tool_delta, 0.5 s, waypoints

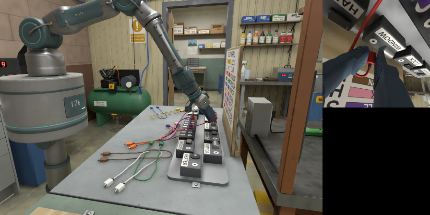R 231 284 875, 56 79 24, -31 -6 95, 15. Base. Camera 1237, 0 25 97, 100 2 0

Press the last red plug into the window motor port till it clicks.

R513496516500500500485 B500500500
